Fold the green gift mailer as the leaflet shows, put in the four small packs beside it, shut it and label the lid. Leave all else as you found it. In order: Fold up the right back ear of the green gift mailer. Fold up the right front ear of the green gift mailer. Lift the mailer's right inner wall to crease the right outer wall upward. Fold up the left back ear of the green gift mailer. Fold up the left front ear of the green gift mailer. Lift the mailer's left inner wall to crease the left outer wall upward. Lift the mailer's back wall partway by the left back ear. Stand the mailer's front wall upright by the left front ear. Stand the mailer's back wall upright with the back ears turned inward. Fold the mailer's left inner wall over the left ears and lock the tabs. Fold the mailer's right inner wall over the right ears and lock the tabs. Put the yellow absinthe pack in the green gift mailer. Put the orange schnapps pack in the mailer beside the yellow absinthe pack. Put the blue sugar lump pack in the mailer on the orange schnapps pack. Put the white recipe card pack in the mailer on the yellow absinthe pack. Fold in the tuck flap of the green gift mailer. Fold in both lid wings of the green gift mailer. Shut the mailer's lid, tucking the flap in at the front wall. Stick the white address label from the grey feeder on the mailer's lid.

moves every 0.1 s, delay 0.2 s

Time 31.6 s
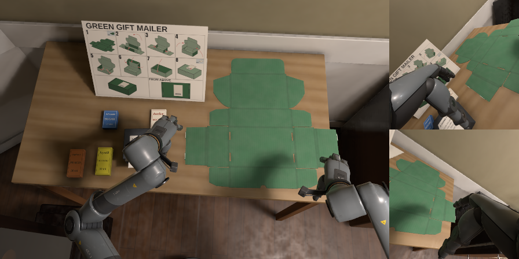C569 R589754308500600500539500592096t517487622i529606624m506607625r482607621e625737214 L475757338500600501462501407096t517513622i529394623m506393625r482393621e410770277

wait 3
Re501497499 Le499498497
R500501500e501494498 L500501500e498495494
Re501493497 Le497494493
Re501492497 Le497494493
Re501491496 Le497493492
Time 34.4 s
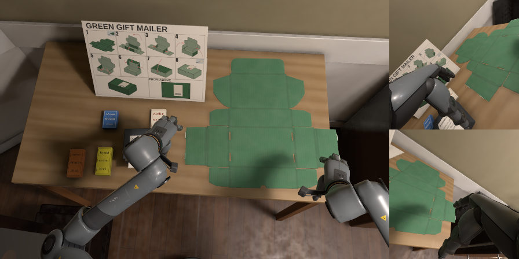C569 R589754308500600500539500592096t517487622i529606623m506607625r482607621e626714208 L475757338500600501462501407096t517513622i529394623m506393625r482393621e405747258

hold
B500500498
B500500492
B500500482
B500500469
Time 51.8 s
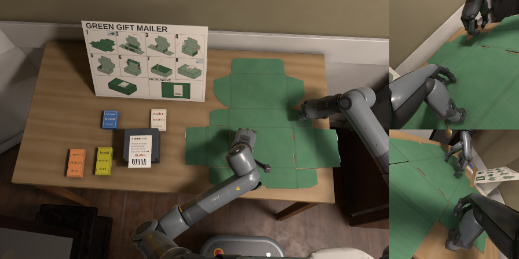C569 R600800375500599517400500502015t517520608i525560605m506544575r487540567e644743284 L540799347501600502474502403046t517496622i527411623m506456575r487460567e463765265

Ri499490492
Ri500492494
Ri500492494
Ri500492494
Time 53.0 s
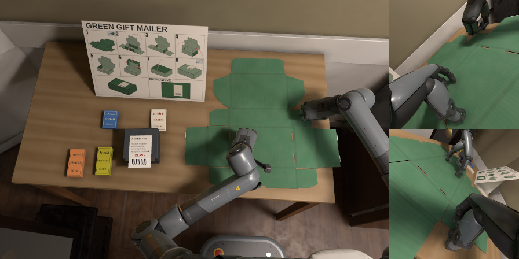C569 R600802375500598517400500502002t517520608i523532583m506544575r487540567e644743284 L540799347501600502474502404046t516496622i527411623m506456575r487460567e462764266

L498513499t503499499
hold
hold
hold
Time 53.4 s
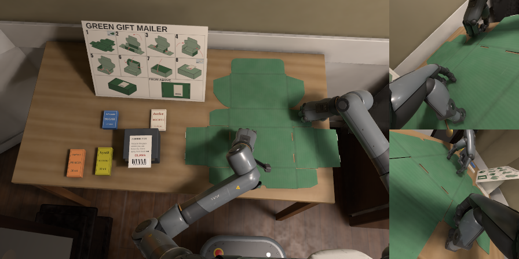C569 R600804375500598517400500502002t517520608i523532583m506544575r487540567e643744284 L540799347501600501474501404046t516496622i527411623m506456575r487460567e463764267

hold
R500503502
R500504502 Lt503499501
R500504502
hold
Lt504500501
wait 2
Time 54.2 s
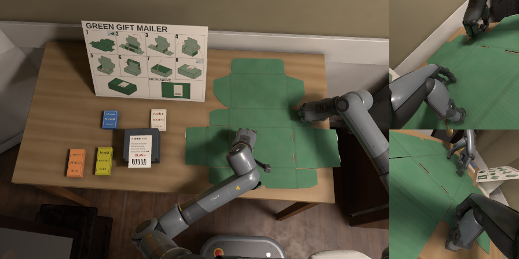C569 R600804375500598517400500502002t517520607i523532583m506544575r487540567e643744285 L540799347501600501474501404045t516496622i527411623m506456575r487460567e462764267

R497502502
R494501502
R491501502
R491501502 Lt504500500
R493502501
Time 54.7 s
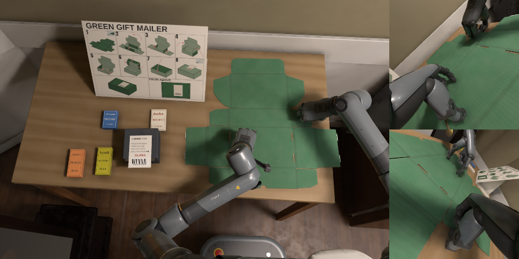C569 R598804375500599517400500502002t517520608i523532583m506544575r487540567e642744285 L540799347501600501473501404046t517496622i527411623m506456575r487460567e463764267

hold
hold
R496501501500500499500 L498513499
R497499501500500498500 L498513499502499500500t505499500
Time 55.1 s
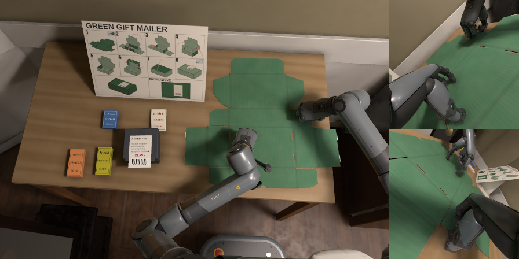C569 R598804375501598518400500502004t517518609i523532583m506544575r487540567e642744285 L540799347501600501473501404046t516496622i527411623m506456575r487460567e462764267

R497497502500500496500
R496494502500499493500
R496492501499500489500
R494491501499500487500 Lt504499500
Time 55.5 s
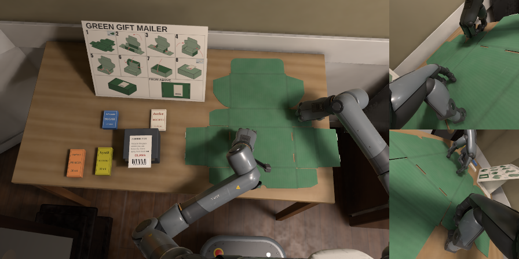C569 R597803375506598518400505503004t517517609i523532583m506544575r487540567e642744285 L540799347500600501473501404046t517496622i527411623m506456575r487460567e462764267

R492489501500500487500
R489487501500500488500
R486486502500500489500 Lt504498500
R483486502499499489500 L499513500
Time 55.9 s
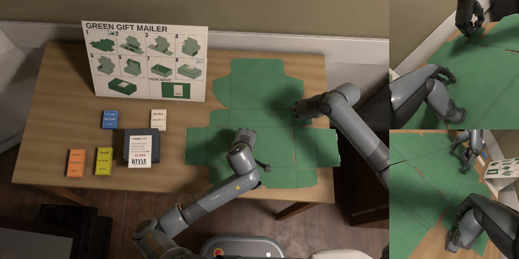C569 R596798375523596517403523503004t517518609i523532583m506544575r487540567e642741288 L539799347500600501473501404046t517496622i527411623m506456575r487460567e462764267

R481489501499499489500 Li500501500
R480492502500500489500
R484496502500500492500
R490500501
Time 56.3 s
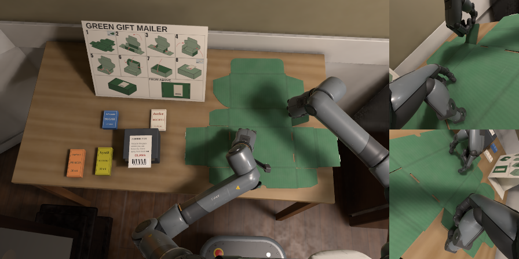C569 R591791375539591517408539502004t517517609i523532583m506544575r487540567e638738293 L539799347500600501473501404045t517496622i527411623m506456575r487460567e462764267

R504501501499501505500 Lt504498501
R514499502499502514500 Lt504497501
R521498502500502518500
R522498502501501518500 Lt503497500
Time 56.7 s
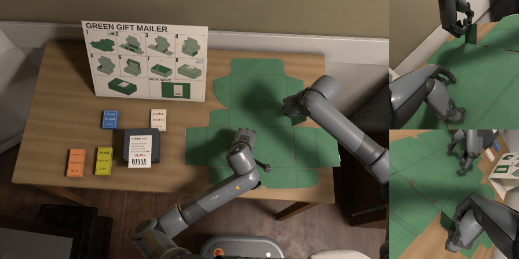C569 R589790375539591516408539503003t517519608i523532583m506544575r487540567e636737295 L539799347501600501473501404045t518496622i527412623m506456575r487460567e462764267

R520502501500500518500 L499513499t503496500
R517506501500499518500
R514511502500498518500
R513513502500497518500
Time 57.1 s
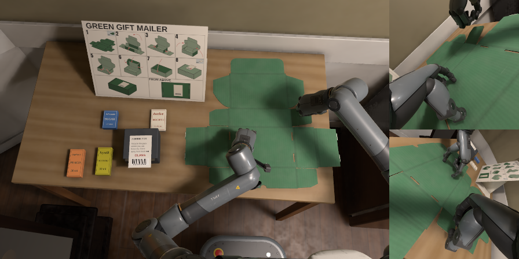C569 R596789375513598517401513504002t517520608i523532583m506544575r487540567e644739288 L539799347500600501473501404044t517495622i527412623m506456575r487460567e462764267

R508515502500497518500 Lt503496500
R504517501500497517500
R501518501500497517500
R500517501500497516500
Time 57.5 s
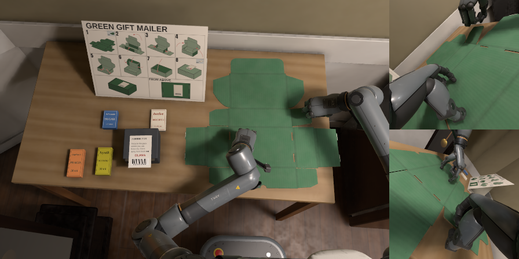C569 R600795375486597518401486500002t517520608i523532583m506544575r487540567e645743284 L539799347500600501473501404044t517495622i527412623m506456575r487460567e462764267

R499512501500498510500
Lt504495500
Li500499500
hold
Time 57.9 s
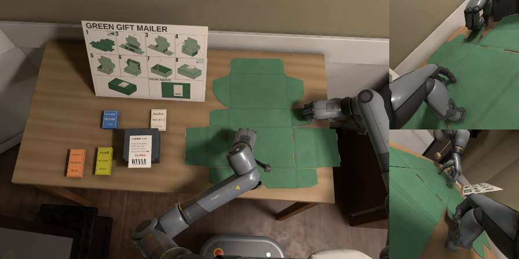C569 R599800374468593517405468496002t517520608i523532583m506544575r487540567e641746285 L539799347500600501473501404044t517495622i527412623m506456575r487460567e463764267

hold
hold
R500503503 Lt504495501
R500504504
Lt504494501
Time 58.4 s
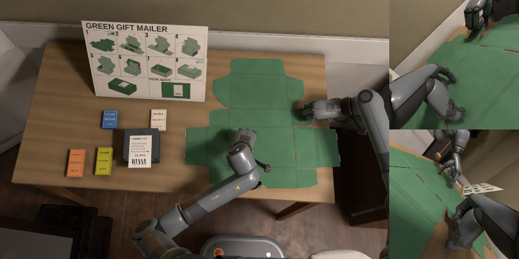C569 R599800374468593517405469496002t517520608i523532583m506544575r487540567e640746285 L539799347500600501473501404044t517495622i527411623m506456575r487460567e462764267

hold
hold
R492498503500500501500
R482494504500499502500
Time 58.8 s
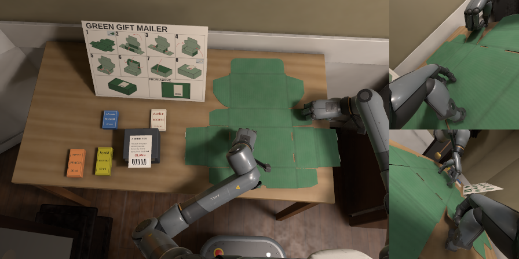C569 R599800375468593517405469496002t517520608i523532583m506544575r487540567e640746285 L540799347500600501473501404045t517495622i527411623m506456575r487460567e463764267

R478485503500498506500 Lt504493500
R478477502500498509500
R474477501499499508500 Lt504492501
R470483502499500502500
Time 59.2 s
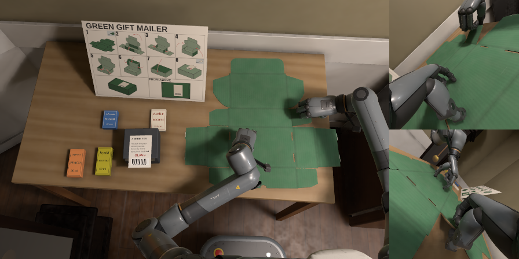C569 R592795375463591517407463494002t517520608i523532583m506544575r487540567e638746286 L539799347500600500473501404045t517495622i527411623m506456575r487460567e463764267

R465492502500501495500e497499502
R464500502500502489500e497498504
R470508502500503485500
R478512503500503483500 Lt505491501
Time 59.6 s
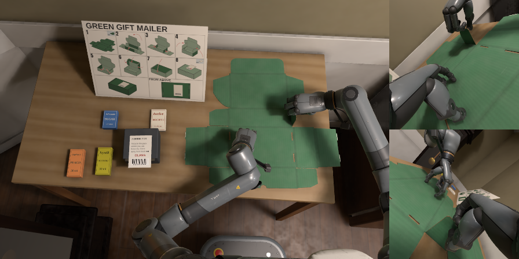C569 R578789375464592517407464495003t518519608i523532583m506544575r487540567e637747287 L540799347500600501473501404045t517496622i527411623m506456575r487460567e463764267

R483513503500503484500
R487512502500503487500
R495505502500501496500
R504497501500499505500
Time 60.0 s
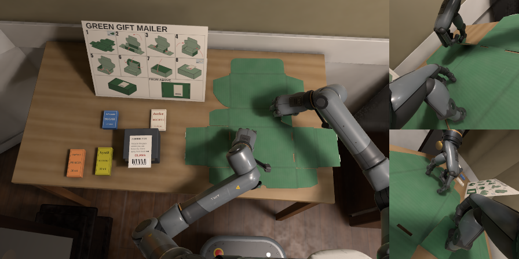C569 R570794376487598518401487499002t517519608i523532583m506544575r487540567e634745290 L540799347500600501473501404045t517495622i527411623m506456575r487460567e463764267

R514491501500498512500
R520486501500497516500
R532483501500498512500 Lt504491500
R542483499499499504500
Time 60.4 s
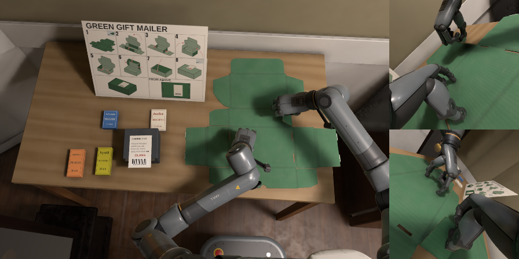C569 R572791376478596518402478498002t517520608i523532583m506544575r487540567e635746289 L539799347500600501473501404045t517495623i527411623m506456575r487460567e463764267

R538488485496500497500
R529497469493500492500
R519506458492500491500
R512510453491500492500e527498470
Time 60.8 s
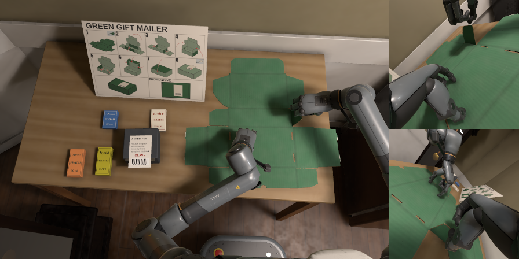C569 R587784370474596515403474497002t517520608i523532583m506544575r487540567e643744284 L539799347500600500473501404045t517495622i527411623m506456575r487460567e462764267

R509512451490500493500 Lt504491501
R509512451490500493500
R509513451489500494500
R509512451489500494500 Lt504490501
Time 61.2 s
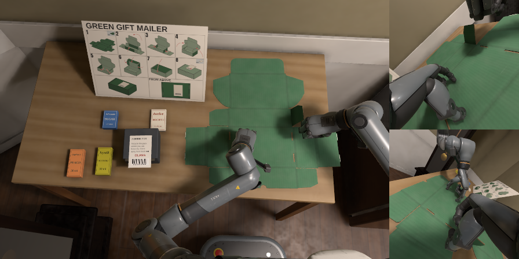C569 R593788349486599503401486500002t517520608i523532583m506544575r487540567e655744271 L539799347500600501473501404045t517495622i527411623m506456575r487460567e462764267

R509512451490500493500
R509514453491500493500
R506522464492500495500
R504529478494500497500
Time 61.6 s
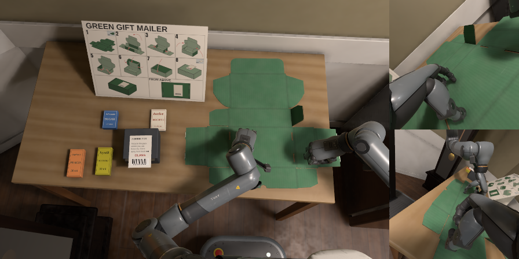C569 R597793327496599489400496502002t517520608i523532583m506544575r487540567e663741259 L540799347500600500473501404045t517495623i527411623m506456575r487460567e463764267

R502527491
R501520499
R500511501
R500504502
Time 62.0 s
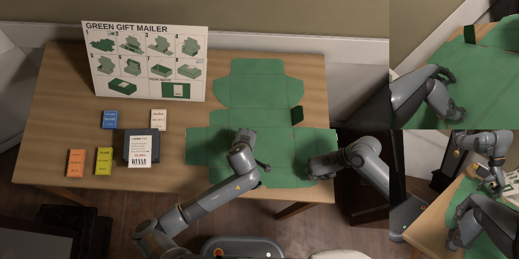C569 R599803318500599483400500502002t517520608i523532583m506544575r487540567e664742252 L540799347500600501473501404045t517495623i527411623m506456575r487460567e463764267

hold
hold
R500503502
R500504502
R500504502
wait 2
R498503502
R496503503 Lt504491500
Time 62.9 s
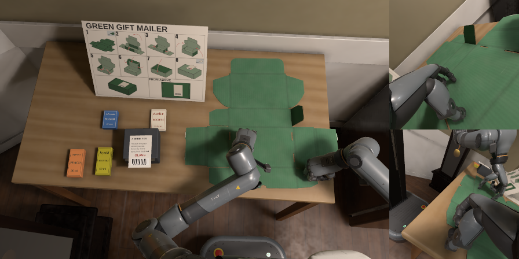C569 R599804318500599483400501502002t518520607i523532583m506544575r487540567e664743252 L539799347500600501473501404044t517495623i527411623m506456575r487460567e463764267

R493503503
R491503502
hold
R496503501t499501500 Lt505491501
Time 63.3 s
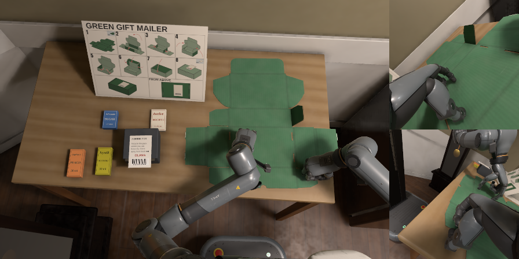C569 R597804318500599483400501502002t518520607i523532583m506544575r487540567e663743253 L540799347500600501473501404044t517495622i527411623m506456575r487460567e463764267

hold
hold
R497502502499499500500 Lt505490501
R496500502499499498500
R496498502500500496500
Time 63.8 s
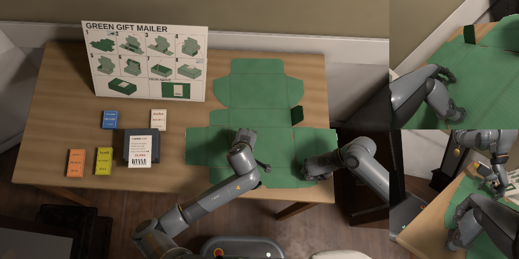C569 R597804318501599483400501502003t518519608i523532583m506544575r487540567e663744253 L540799347500600501473501404045t517495622i527411623m506456575r487460567e463764267

R496495502500500493500 Lt506490501
R495492502500500490500
R493490502500500488500
R491488502499500487500
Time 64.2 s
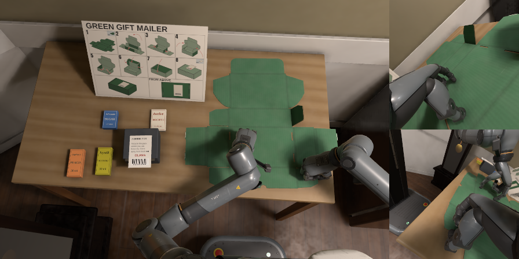C569 R596803318509598483400510502004t518518609i523532583m506544575r487540567e663743255 L540799347500600501473501404045t517495623i527411623m506456575r487460567e463764267

R489486502499500488500
R485485502500499489500
R483486502500499489500
R480489502499500489500
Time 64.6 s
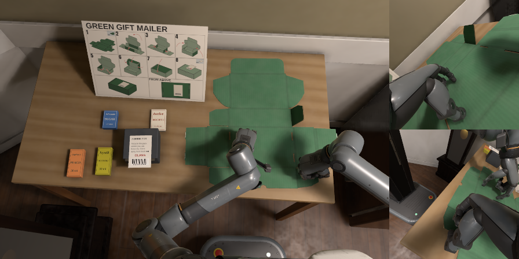C569 R594797318527595482404528502005t518517609i523532583m506544575r487540567e662741261 L540799347500600501473501404045t517495623i527411623m506456575r487460567e462764267

R479492502499500490500
R482496501499499493500
R488499501 Lt506491500
R501500501499499506500
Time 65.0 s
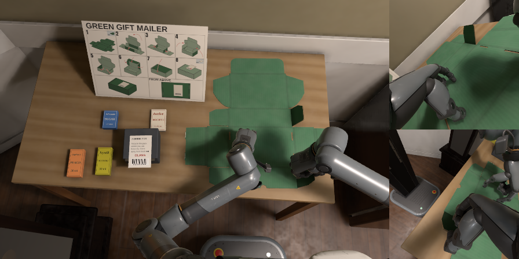C569 R588791319542589482410543502006t518516610i523532583m506544575r487540567e657741270 L540799347500600501473501404044t517495623i527411623m506456575r487460567e462764267

R513500500499498514500
R521498501499498517500
R522498501499499518500
R520502502500500518500 L500513500
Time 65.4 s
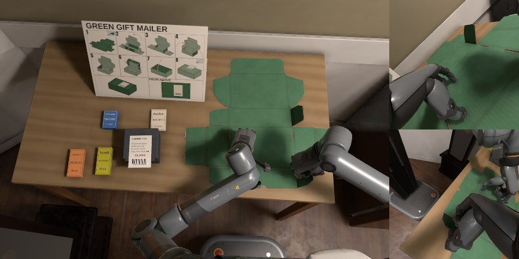C569 R590790318532593483405532500002t517520608i523532583m506544575r487540567e659741268 L539799347500600500473501404044t518495622i527411623m506456575r487460567e462764267

R517507502500502518500
R514510502500503518500 Lt504490501
R513513503500503518500
R509515503500503517500
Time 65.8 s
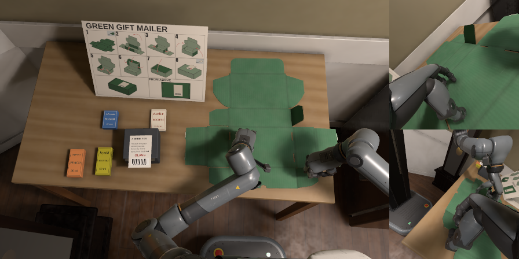C569 R597792318506598483400506501002t517520607i523532583m506544575r487540567e665739256 L539799347500600501473501404044t518495622i527411623m506456575r487460567e462764267

R504516503500503517500 L499513500
R500517503500503518500
R498517502499503517500
R499512502499502510500
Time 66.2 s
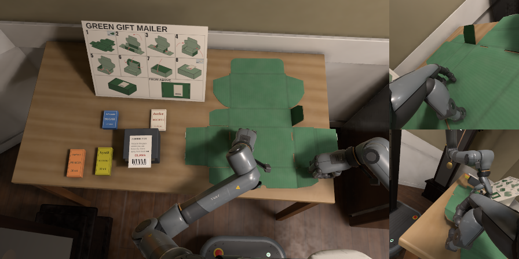C569 R599797319479597484402480505002t517520607i523532583m506544575r487540567e665742248 L540799347500600501473501404044t517495623i527411623m506456575r487460567e463764267

hold
R500502502500500500500
hold
R499500501
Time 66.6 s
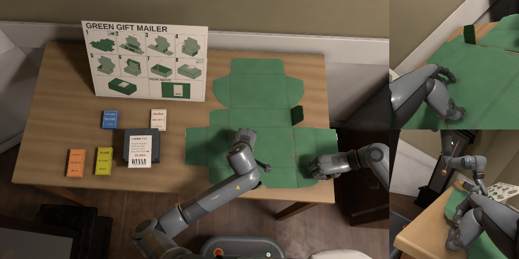C569 R598801319467593484406468507002t517520607i523532583m506544575r487540567e662747246 L539799347500600501473501404044t517495623i527411623m506456575r487460567e463764267

R491498502
R483494502500500502500
R480485503500501506500
R479477503500502509500
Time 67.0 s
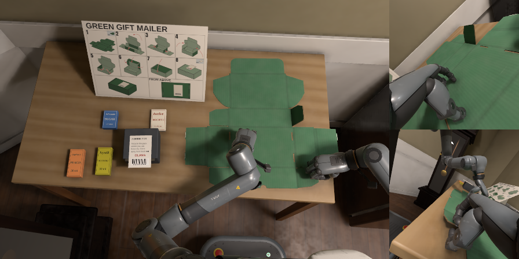C569 R595800319467593484406468507002t517520607i523532583m506544575r487540567e662747246 L540799347500600501473501404044t517495623i527411623m506456575r487460567e463764267

R475477502499501507500e499501502
R470482502499500502500
R466491502500499495500
R466500502500498490500
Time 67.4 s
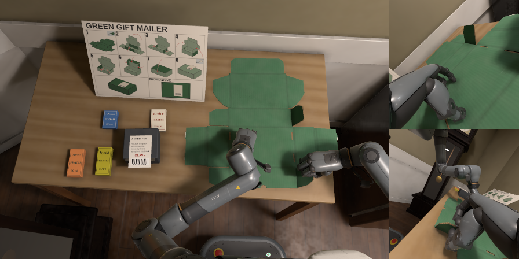C569 R585791319458590485409459509002t517520608i523532583m506544575r487540567e661749246 L540799347500600501473501404044t517494623i527411623m506456575r487460567e463764267

R471507502500498486500
R477510502500498484500
R482512501500497483500
R486512501500498486500
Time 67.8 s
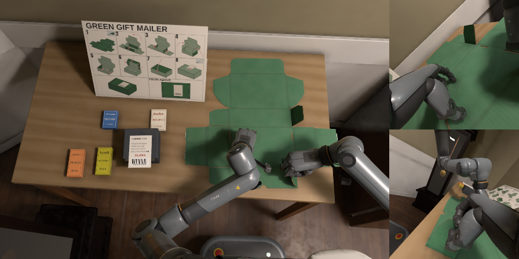C569 R572792319474595484403475506002t517520608i523532583m506544575r487540567e658749255 L539799347500600501473501404044t517494623i527411623m506456575r487460567e463764267

R494506502500499494500
R503498502500500503500
R512492502500502511500
R518487502500503515500
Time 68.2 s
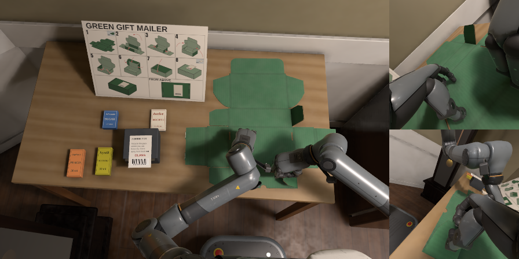C569 R568795319489598483401489503002t517520607i523532583m506544575r487540567e655749263 L539799347500600501473501404044t517494623i527411623m506456575r487460567e463764267

R529483502500502514500
R539482503500501509500
R545487507501500502500
R546493514502499497500 Lt505491500
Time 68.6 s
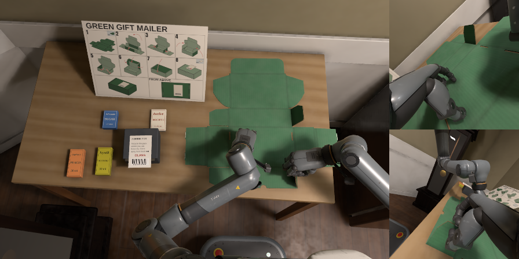C569 R577788319470594485405471506002t517520607i523532583m506544575r487540567e660747255 L539799347500600501473501404044t517494623i527411623m506456575r487460567e462764267

R545502523503500498500
R543509529504500502500
R542512532505500504500 Lt505491501
R542512533506500504500
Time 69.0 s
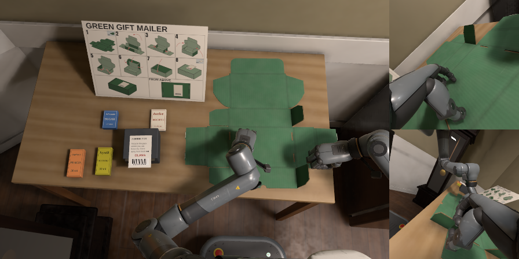C569 R596786326471595489404471505002t517520607i523532583m506544575r487540567e665742251 L539799347500600501473501404044t517494622i527411623m506456575r487460567e462764267

R542513533506500504500 Lt505490501
R540515531506501504500
R530524523504501502500
R518534515502500501500e490505515
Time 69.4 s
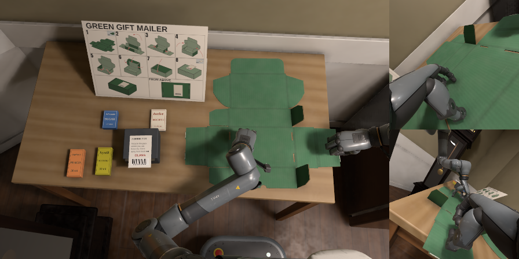C569 R614790339464593497407464502002t517520607i523532583m506544575r487540567e662744256 L539799347500600501473501404044t517495622i527411623m506456575r487460567e462764267

R508536508501500500500
R502531504
R500520501
hold
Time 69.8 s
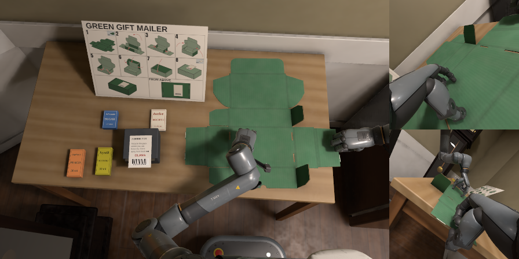C569 R621803344462592500408462502002t517520607i523532583m506544575r487540567e658746263 L539799347500600501473501404044t517495623i527411623m506456575r487460567e462764267

hold
hold
R489502502
R480501502
